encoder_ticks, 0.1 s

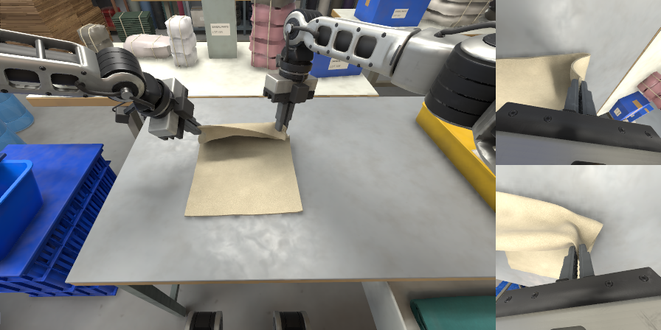R joints 90 12 -95 49 -76 91 -169, 551 -86 821, -17 10 -98, 42 -89 -17, 6. L joints 110 41 -124 105 -98 38 -29, 526 126 831, 43 -32 -84, 88 -4 47, 3. Torso joints 290. Base. Head 0 49. Camera 118 0 1160, 66 0 -75, 0 -100 0
3073,2185,968,2609,1183,3079,130,6,3300,2520,642,3242,939,2476,1718,3,290,0,0,2048,2048,2602

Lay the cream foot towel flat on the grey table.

3054,2186,968,2611,1200,3100,134,0,3293,2535,622,3322,757,2480,1875,0,291,0,0,2048,2048,2601
